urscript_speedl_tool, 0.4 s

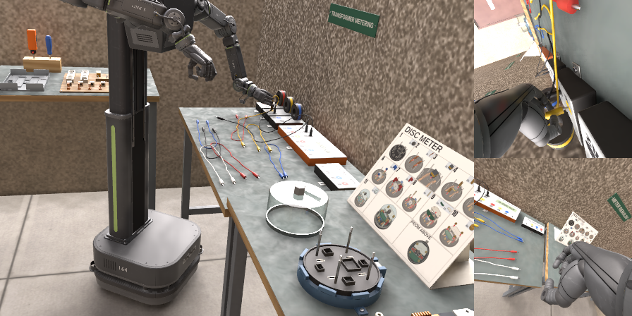R -82 374 1427, 0 100 0, 98 0 -19, 12, tips 14 22 91, 14 56 91, 5 37 63, -8 34 56, -18 33 50. L 242 667 2203, 91 40 12, -17 9 98, 0, tips 14 -32 90, 15 -50 91, 5 -38 53, -9 -36 47, -19 -35 43. Base. Camera 731, 3 40 91, 100 -8 0

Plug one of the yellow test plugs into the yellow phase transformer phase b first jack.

speedl(in_tool([-0.001, 0.000, 0.000, 0.00, 0.00, 0.00]), a=5) # right
rq_move(218) # right
set_thumb([0.000, 0.000, 0.000]) # right
set_index([0.000, 0.000, 0.000]) # right
set_middle([0.000, 0.000, 0.000]) # right
set_ring([0.000, 0.000, 0.000]) # right
set_little([0.000, 0.000, 0.000]) # right
speedl(in_tool([0.010, 0.003, 0.001, 0.00, -0.02, 0.00]), a=5) # left
rq_move(255) # left
set_thumb([0.005, -0.026, -0.030]) # left
set_index([0.008, 0.025, -0.028]) # left
set_middle([0.000, 0.001, -0.002]) # left
set_ring([0.000, 0.000, 0.000]) # left
set_little([0.000, 0.000, 0.000]) # left
set_base([0.000, 0.000, 0.000])
